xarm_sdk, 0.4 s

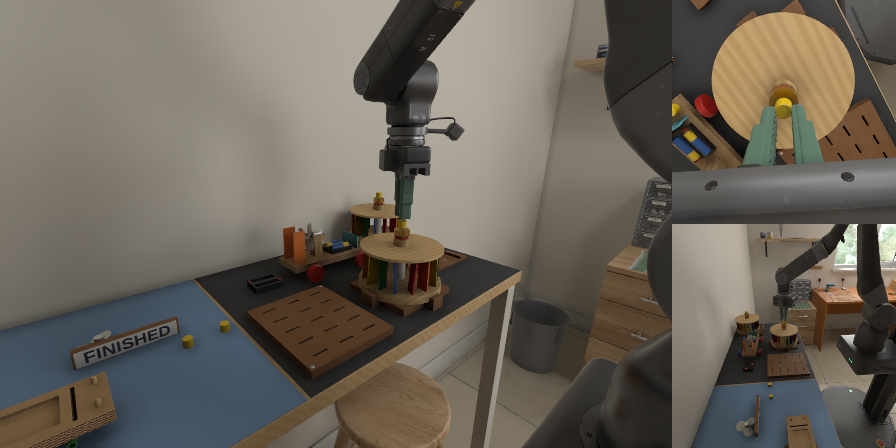R 492 -142 966, 0 0 -100, -87 49 0, 13. Base. Camera 93 339 1117, 75 -60 -28, -63 -78 0
arm.set_servo_cartesian([491.5, -142.1, 966.3, 179.9, -0.2, -119.1])
arm.set_gripper_position(97)
base.move(0.0, 0.0, 0.0)

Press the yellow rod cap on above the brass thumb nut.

arm.set_servo_cartesian([491.6, -142.8, 963.7, 179.9, -0.3, -119.1])
arm.set_gripper_position(0)
base.move(-0.1, -0.1, 0.0)
